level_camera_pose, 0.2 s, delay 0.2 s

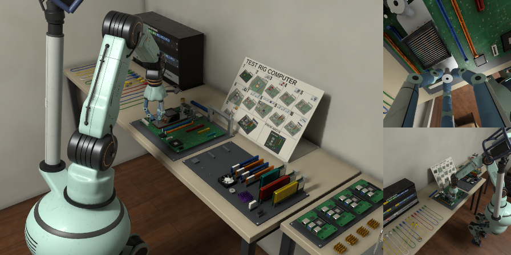R -144 831 1448, 0 100 0, -40 0 -92, 19, tips 0 -17 147, 16 9 147, -15 8 147. Base. Camera 891, 0 52 85, 100 0 0
R464708612500600500460500408019t500500500i500500500m500500500 B500500500

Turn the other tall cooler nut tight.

R464708612500600500450500414002t500509497i490494495m507496495
